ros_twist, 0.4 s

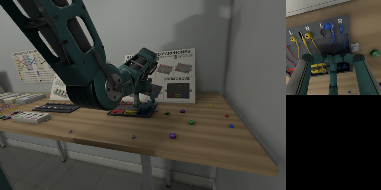R 306 371 10, 0 0 -100, 28 -96 0, 0, tips 0 -7 138, 7 4 138, -7 4 138. Base. Camera 195 -172 255, 20 93 -30, 97 -24 -10

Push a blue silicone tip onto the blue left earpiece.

twist: {linear: {x: 0.000, y: 0.000, z: 0.021}, angular: {x: 0.00, y: 0.00, z: 0.00}}
gripper: {position: 0.022}
thumb: {thumb_x: 0.000, thumb_y: -0.029, thumb_z: 0.003}
index: {index_x: 0.026, index_y: 0.015, index_z: 0.003}
middle: {middle_x: -0.024, middle_y: 0.016, middle_z: 0.004}
cmd_vel: {linear: {x: 0.000, y: 0.000}, angular: {z: 0.000}}
